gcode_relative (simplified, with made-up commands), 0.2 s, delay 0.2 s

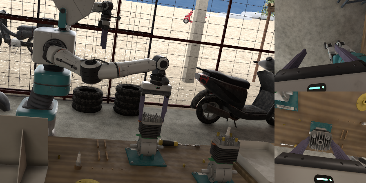R 513 -463 198, 0 0 -100, -100 1 0, 92. L 324 299 416, 0 0 -100, 0 -100 0, 128. Base. Camera 152 -1718 638, 21 95 -24, 97 -18 14

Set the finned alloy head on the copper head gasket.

T1 G91 G1 X0.0 Y0.0 Z0.0 A0.0 B0.0 C0.0 S127.7
